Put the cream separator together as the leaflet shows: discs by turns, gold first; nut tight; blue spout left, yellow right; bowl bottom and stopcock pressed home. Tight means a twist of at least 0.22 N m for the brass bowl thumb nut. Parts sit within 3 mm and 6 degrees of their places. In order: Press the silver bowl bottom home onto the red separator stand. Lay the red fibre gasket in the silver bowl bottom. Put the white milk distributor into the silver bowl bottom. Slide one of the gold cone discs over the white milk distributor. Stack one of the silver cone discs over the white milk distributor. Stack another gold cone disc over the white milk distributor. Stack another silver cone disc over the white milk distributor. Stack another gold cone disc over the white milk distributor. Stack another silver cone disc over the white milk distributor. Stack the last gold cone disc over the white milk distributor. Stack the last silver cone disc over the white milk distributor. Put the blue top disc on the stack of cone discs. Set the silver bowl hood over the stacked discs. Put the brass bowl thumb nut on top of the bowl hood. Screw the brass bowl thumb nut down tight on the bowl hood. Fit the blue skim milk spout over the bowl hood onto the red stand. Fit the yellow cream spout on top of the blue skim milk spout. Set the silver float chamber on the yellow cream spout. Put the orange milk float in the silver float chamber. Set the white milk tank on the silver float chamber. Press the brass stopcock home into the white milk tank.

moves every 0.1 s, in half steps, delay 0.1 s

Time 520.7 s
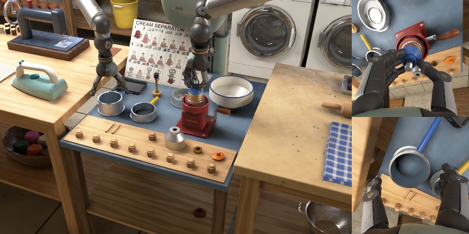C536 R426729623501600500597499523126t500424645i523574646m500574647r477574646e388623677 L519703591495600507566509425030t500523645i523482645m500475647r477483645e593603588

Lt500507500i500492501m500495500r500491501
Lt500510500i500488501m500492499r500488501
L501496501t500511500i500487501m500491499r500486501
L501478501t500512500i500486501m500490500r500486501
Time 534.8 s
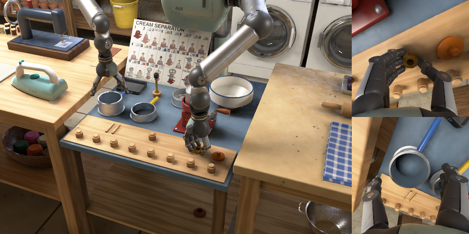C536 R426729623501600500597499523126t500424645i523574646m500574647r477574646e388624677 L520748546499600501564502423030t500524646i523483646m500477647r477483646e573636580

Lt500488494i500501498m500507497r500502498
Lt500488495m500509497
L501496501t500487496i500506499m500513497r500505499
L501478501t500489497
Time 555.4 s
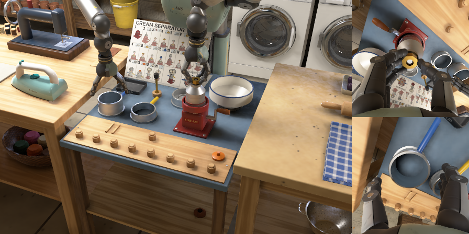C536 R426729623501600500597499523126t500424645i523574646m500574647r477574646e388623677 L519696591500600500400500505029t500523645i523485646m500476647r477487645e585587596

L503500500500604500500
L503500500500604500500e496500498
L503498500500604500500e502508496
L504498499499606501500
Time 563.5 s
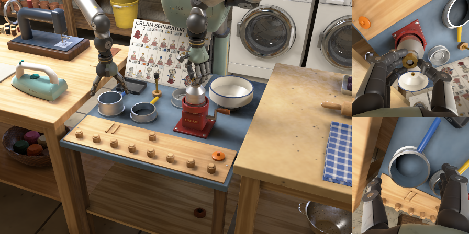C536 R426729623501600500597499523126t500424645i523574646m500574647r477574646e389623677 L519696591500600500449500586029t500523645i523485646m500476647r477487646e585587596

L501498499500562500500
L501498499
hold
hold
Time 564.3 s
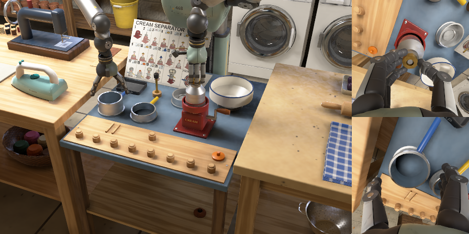C536 R426729623501600500597499523126t500424645i523574646m500574647r477574646e389623677 L519696591500600500502500600031t500524646i523485646m500476648r477487646e585587596

L503500500500466500500t500500499i500498500m500499499r500498500
L503500500500416500500t500500499i500498500m500498500r500498500
L501498501499396501500t500504499i500494500m500495500r500494500
L501498501499390501500t500508500i500489501m500494500r500488501e504514493
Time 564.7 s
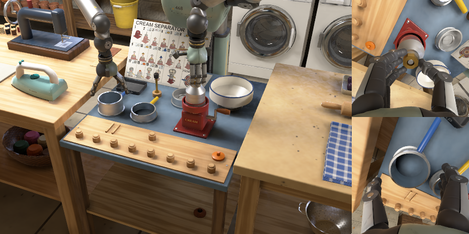C536 R426729623501600500597499523126t500424645i523574646m500574647r477574646e388623677 L519696591500600500466500594035t500526645i523483646m500474647r477485646e586589594

L501498501500392500500i500490501m500496500r500488501
L501498501500392500500t500503499i500493500m500500499
L501500501500388500500t500499500i500496500r500495500e503516489
L503500503500390500500
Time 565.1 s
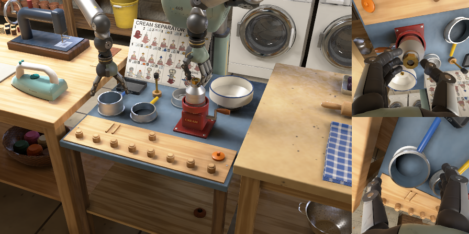C536 R426729623501600500597499523126t500424645i523574646m500574647r477574646e388623677 L519696591500600500408500539044t500532645i523473646m500471647r477473647e587592593

L501498501500392500500
L503500503500390500500e503516492
L501498501500392500500
L501498501500390500500
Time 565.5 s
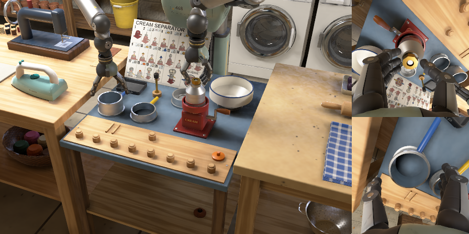C536 R426729623501600500597499523126t500424645i523574646m500574647r477574646e388623677 L519696591500600500409500459042t500531645i523472646m500471647r477471647e588596591

L501500501500388500500e502514493
L501500501500390500500
L501498501500388500500
L501498501500388500500e502512493
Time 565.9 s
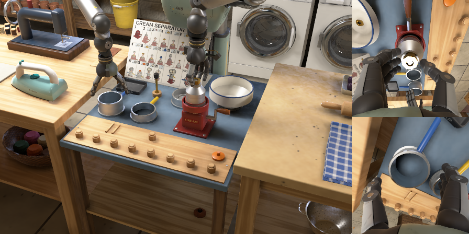C536 R426729623501600500597499523126t500424645i523574646m500574647r477574646e388624677 L519696591500600500469500405042t500531645i523472646m500471647r477471647e589599589

L503500503500390500500
L501500504500390500500
L501498501500390500500e496492504
L500498500500390500500
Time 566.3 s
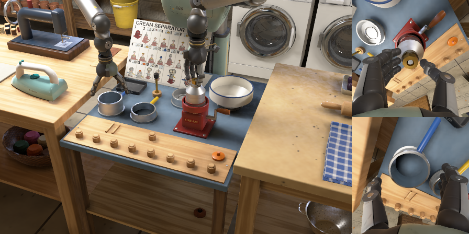C536 R426729623501600500597499523126t500424645i523574646m500574647r477574646e388623677 L519696591500600500550500413042t500530645i523472646m500471647r477471647e589600589

L501498501500390500500e497500500
L503500503500390500500
L504498502500388500500e500506497
L503498500500390500500e496490504
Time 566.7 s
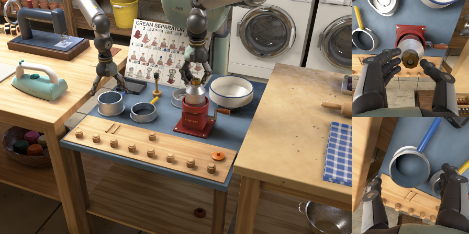C536 R426729623501600500597499523126t500424645i523574646m500574647r477574646e388623677 L519696591500600500598500478042t500530645i523472646m500471647r477471647e589601589

L501498501500390500500
L500498503500390500500e499506496
L501500501500392500500
L503500500500396500500
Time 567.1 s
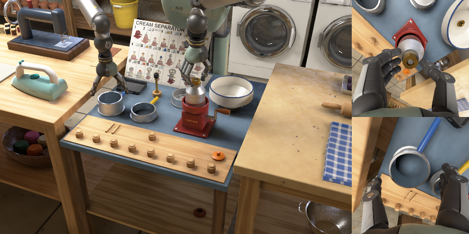C536 R426729623501600500597499523126t500424645i523574646m500574647r477574646e388623677 L519696591500600500582500557042t500530645i523472646m500471647r477471647e589601588

L501500501499436501500e499506499
L501498501499476501500
hold
hold
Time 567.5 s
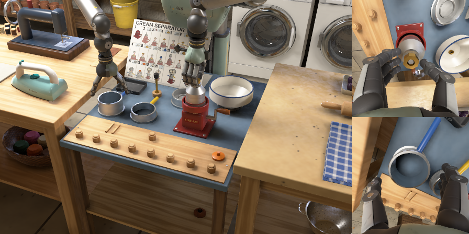C536 R426729623501600500597499523126t500424645i523574646m500574647r477574646e388623677 L519696591499600500554501584042t500530645i523472646m500471647r477471647e590601588

L503500503500510500500t500498500i500501500m500502500r500502500
L501500501500518500500t500494500i500505500m500505500r500505500
L501498501500520500500t500491500i500508500m500508500r500509500
L501498501500528500500t500489500i500510500m500510500r500511500
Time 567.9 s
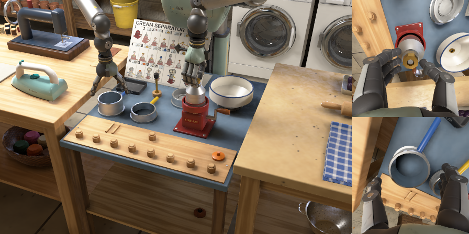C536 R426729623501600500597499523126t500424645i523574646m500574647r477574646e388623677 L519696591499600500561501579036t500527645i523474646m500474647r477474647e590601588

L501498501500558500500t500494500i500511500m500511500r500511500
L501498501500590500500t500498499i500501500m500501500r500501500e493488504
L501500501500608500500t500489496i500501499m500506498r500501499
L501500501500610500500t500479491i500504497m500511495r500505497
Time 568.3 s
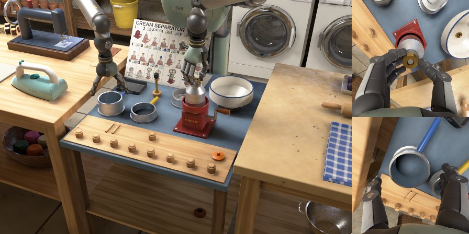C536 R426729623501600500597499523126t500424645i523574646m500574647r477574646e389623677 L519696591499600500592501540030t500525646i523483646m500477648r477483647e589599589

L501500501500612500500t500473488i500509496m500515494r500510495e493486507
L500498503500610500500t500476489m500516494
L497498503499610501500t500476490i500506498m500520494r500506498
L497498503500610500500i500504499m500522493r500503499e494486505
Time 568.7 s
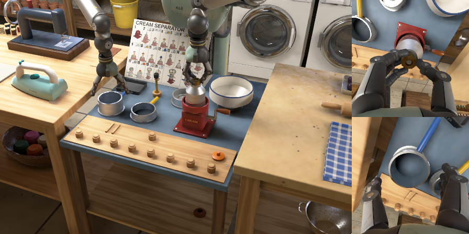C536 R426729623501600500597499523126t500424645i523574646m500574647r477574646e389623677 L520697591500600500591500458028t500520644i523489643m500475647r477490643e589597590

L498496504500608500500i500502500r500503500
L497496506500612500500e488482508
L500498506500612500500
L500498506499612499500
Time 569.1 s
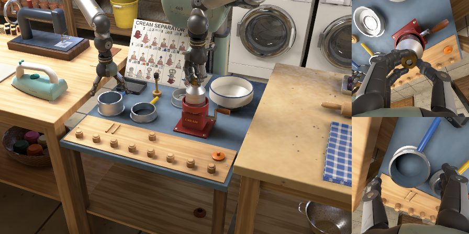C536 R426729623501600500597499523126t500424645i523574646m500574647r477574646e388623677 L519697590499600500531500405027t500520644i523490643m500475647r477491644e588593592

L501498507499610499500e488484508
L501498507500610500500
L503498506500612500500e491484508
L505498506500612500500
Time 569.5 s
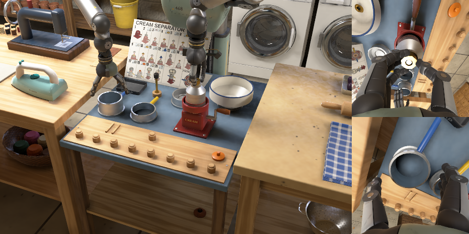C536 R426729623501600500597499523126t500424645i523574646m500574647r477574646e388623677 L519697591500600500451500413027t500520644i523490643m500475647r477491644e586590594

L505498506499610501500e493484510
L506498503499610501500e493484510
L506498503500610500500e499502499
L507498502499612499500
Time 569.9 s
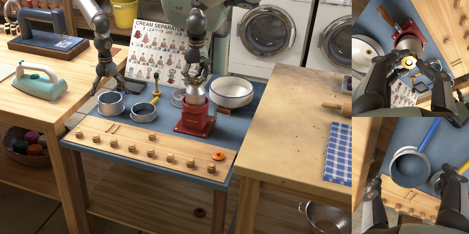C536 R426729623501600500597499523126t500424645i523574646m500574647r477574646e388623677 L518697591499600500403499478027t500520644i523490643m500475647r477491644e585588595

L507498502500608500500
L507498499499606501500
L507498499499586501500e506510495
L506498497500564500500
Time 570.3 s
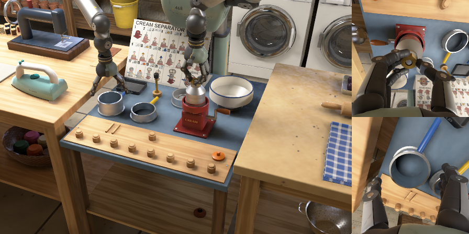C536 R426729623501600500597499523126t500424645i523574646m500574647r477574646e388623677 L518697592500600500415500553027t500520644i523490643m500475647r477491644e585588595

L506498497500550500500
L506498497499548501500
L504498496499548501500
L504496496500546500500
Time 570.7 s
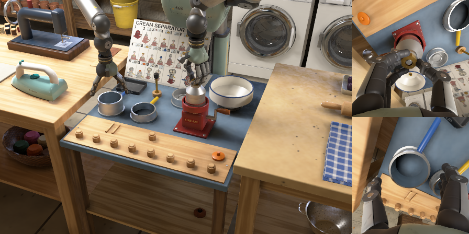C536 R426729623501600500597499523126t500424645i523574646m500574647r477574646e389623677 L519697592500600500439500579027t500520644i523490643m500475647r477491643e585588595

L504496496500534500500
L503500500500498500500m500524492r500500499
hold
hold
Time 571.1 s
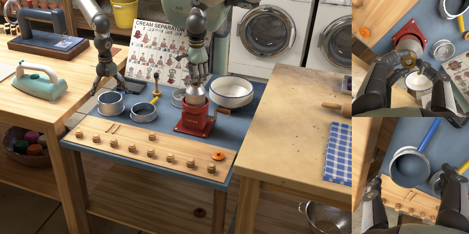C536 R426729623501600500597499523126t500424645i523574646m500574647r477574646e389623677 L519697592500600500453500588028t500519644i523490643m500474647r477491643e584587595

hold
hold
R501524501 Lt500481492m500523493
R500548500 Lt500491497i500499500m500511498
R499548501 L503502497t500501500i500499500m500500501r500499500
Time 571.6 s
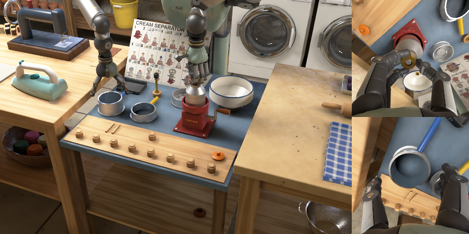C536 R426733623501600500597499523126t500424645i523574646m500574647r477574646e389626676 L519697592500600500453500588028t500520644i523490643m500474647r477491643e584587595

R500534500 Lm500499500
R503516503 Li500499500
R501504501 Lt500500499i500498500m500499499r500498500
Lt500501500i500497501m500498500r500496501
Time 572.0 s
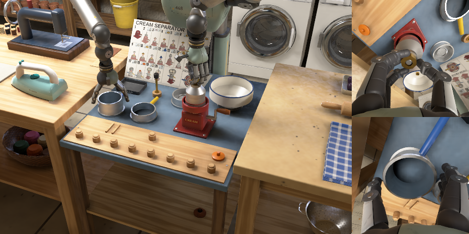C536 R426739623501600500597499523126t500424645i523574646m500574647r477574646e389629675 L519697592500600500453500588032t500522645i523490643m500472648r477491643e584587595

Lt500505500i500490502m500494500r500489502
Lt500510500i500480503m500492500r500479503
Lt500515500i500479502m500491499r500478502
L503498503t500509500i500486501m500495499r500486501
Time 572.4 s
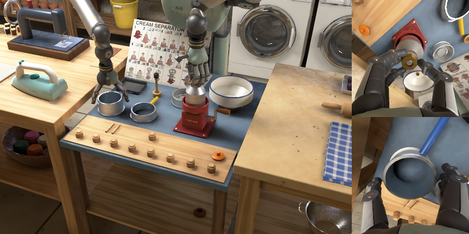C536 R426740623501600500597499523126t500424645i523574646m500574647r477574646e389629675 L519697591500600500453500588045t500528645i523477645m500466647r477477645e584588595

Lt500504500i500494501m500499499r500494501
Rt500502500i500498500m500498500r500497500 Lt500502500i500497501m500500499r500497501
Rt500506500i500494500m500495500r500494500 L501496501t500505500i500495500m500497500r500495501
Rt500509500i500491500m500492500r500491500 L501492501t500508500i500492500m500493500r500492500
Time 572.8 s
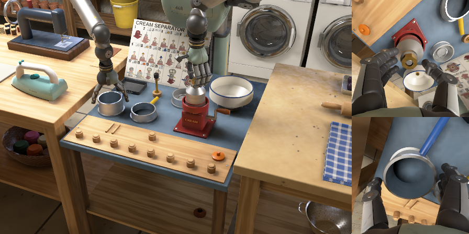C536 R426739623501600500597499523126t500427645i523571647m500571647r477570647e389629675 L519697592500600500453500588055t500536645i523466647m500463646r477466646e585587595

Rt500510500i500490500m500491500r500490500 L501476501t500511500i500489500m500490500r500490500
Rt500510500i500490500m500490500r500490500 L506460500500498500500t500512500i500488500m500489500r500488500
Rt500508500i500496500m500490500r500495500 L517462495500486500500t500512500i500488500m500488500r500488500
Rt500504500i500496500m500501500r500495500 L533474488500474500500t500512500i500488500m500488500r500488500
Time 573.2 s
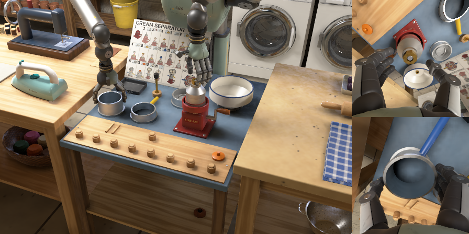C536 R425739623501600500597499523107t500437645i523559647m500561647r477559647e389629675 L520691591500600500449500586080t500548645i523453647m500450646r477453647e588585598

Rt500496500i500499500m500501500r500499500 L543484482500466500500t500512500i500489500m500488500r500489500
R503498500t500504502i500496501m500496501r500497501 L547490481500464500500t500513500i500489500m500489500r500489500
Rt500512503i500493501m500491501r500493501 L546494482500464500500t500513500i500489500m500489500r500489500e547526495
Rt500520502i500489501m500487501r500489501 L544496483500464500500t500513500i500489500m500489500r500489500
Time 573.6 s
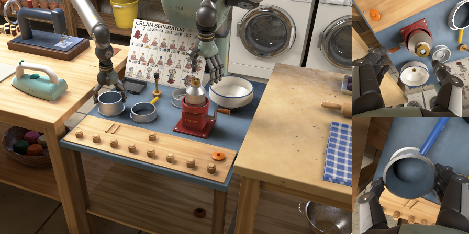C536 R426739623501600500597499523107t500437646i523557647m500561647r477557647e389629675 L529688587499600500428500569109t500562645i523438647m500436647r477439647e599587598

L546496482500462500500t500511500i500489500m500490500r500489500
Ri500490500m500488501r500490500 L545494480500462500500t500510500i500491500r500491500
Rt500518501 L546498482499464499500t500506500
R501494501m500488501 L544504483499464499500
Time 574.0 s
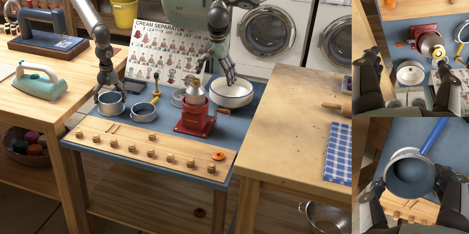C536 R426739623501600500597499523105t500437646i523556647m500560647r477555647e389629675 L539688582499600500411500546126t500575645i523426647m500426647r477426647e608591600

R504476502500498500500 L543508482501464499500
R511456498500494500500 L545512480501464499500
R536440489500484500500 L544518483499464499500
R562426481500472500500 L546524482499464499500e527520502
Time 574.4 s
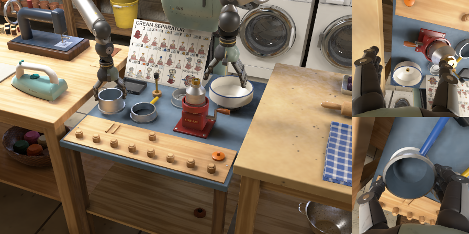C536 R427733623501600500596499527105t500437645i523556647m500560647r477555647e389627676 L547690578500600500403500523126t500576645i523426647m500426647r477426647e614594600

R574422477500466500500 L546528482500464500500e525520504
R577422475500464500500 L545532480500464500500
R577422475500464500500 L543534485500466500500
R574424477500466500500 L537532487499470499500
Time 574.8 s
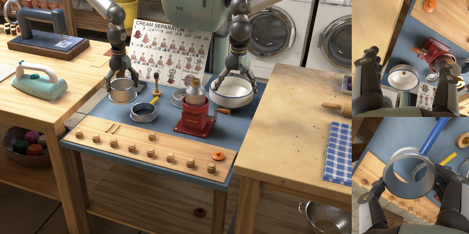C536 R445715617501600500585500553105t500437645i523556647m500560647r477555647e397615665 L558698573500600501400500493126t500576645i523426647m500426647r477426647e622601601

R576420476500464500500e555436457 L529526490499476499500
R574424477500464500500e562426461 L517516495497486500500
R576422476500464500500e564434466 L507506499499494501500
R577422477501464499500e561448468 L501500501500498500500
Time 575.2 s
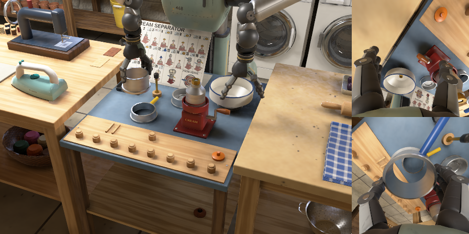C536 R462698611500600500567500574105t500437645i523556647m500560647r477555647e409601657 L563702571500600500402500481126t500576645i523426647m500426647r477426647e625604602

R574428477501464499500e563450474
R576430476500462500500e574436480
R576440476500462500500e576446482 L500498503
R577446475499462499500e573460479
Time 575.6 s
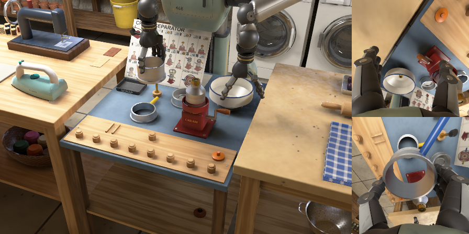C536 R479683606500600501544499590105t500437645i523556647m500560647r477555647e425589652 L563702571500600500402500481126t500576645i523426647m500426647r477426647e625604602

R579458476499464499500e570474476
R574468477500464500500e572482474
R576478476500462500500e575488474
R576488476499462499500e576492476
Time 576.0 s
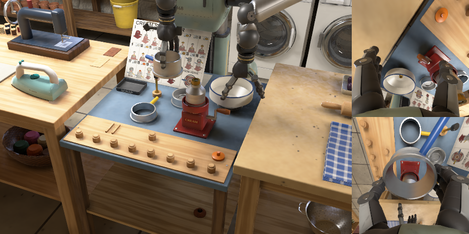C536 R496676600500600501517499599105t500437645i523556647m500560647r477555647e441584647 L563702571500600500402500481126t500576645i523426647m500426647r477426647e625604602

R577496477499462499500
R576502479500464500500
R573508479500466500500
R564510478499468499500e563518477
